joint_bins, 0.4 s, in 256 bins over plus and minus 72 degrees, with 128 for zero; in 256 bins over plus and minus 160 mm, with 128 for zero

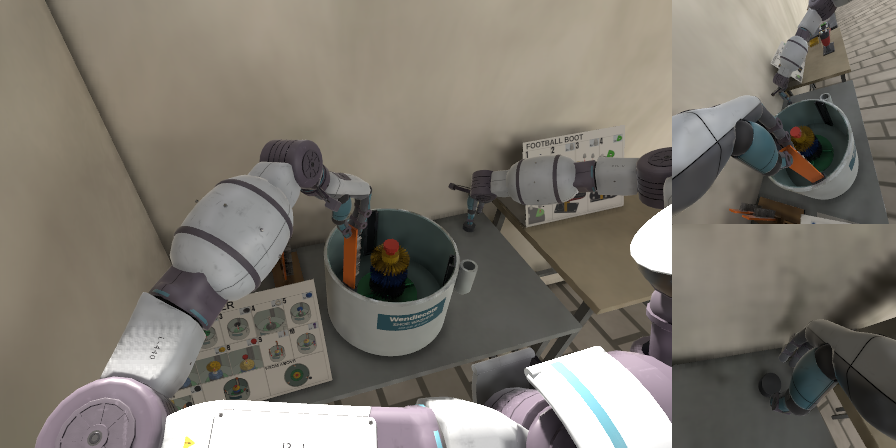R joints 114 35 -115 77 53 -68 104, 898 -296 72, 0 -1 -100, 70 -72 1, 60, tips 21 18 153, 34 98 155, 9 98 154. L joints 147 78 -104 120 116 -64 -21, 575 291 451, 1 -3 -100, -48 88 -3, 1, tips 22 -46 153, 33 -68 155, 10 -67 155. Torso joints 444. Base. Camera -14 474 1021, 72 -18 -67, -27 -96 -3

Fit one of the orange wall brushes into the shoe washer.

128 128 128 128 128 128 128 128 128 128 128 128 128 128 128 128 128 117 135 126 133 122 140 122 0 128 128 128 128 128 128 128 128 128 128 128 128 128
